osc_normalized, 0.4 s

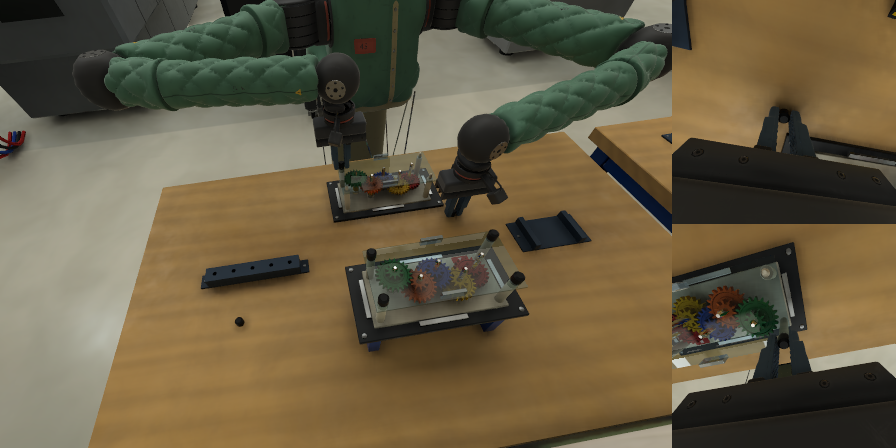R 563 -206 93, 0 0 -100, -4 -100 0, 15. L 711 38 17, 0 0 -100, -4 -100 0, 15. Camera 1127 -302 587, -61 8 -79, 19 98 -5

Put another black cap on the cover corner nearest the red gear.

[0.002, 0.001, 0.022, 0.000, 0.000, 0.000, 0.45, 0.001, 0.000, 0.004, 0.000, 0.000, 0.000, 1.00]
